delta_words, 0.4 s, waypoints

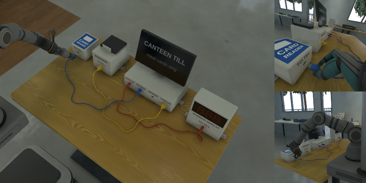R -320 1118 1083, 33 83 45, 80 1 -60, 7, tips 13 25 104, 13 50 106, 6 38 53. Base. Camera 1913, 3 80 60, 100 -4 0

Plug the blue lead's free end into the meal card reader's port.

R right 0 tipaway 0 close 7t501508498i501493498m500499500 B500500500
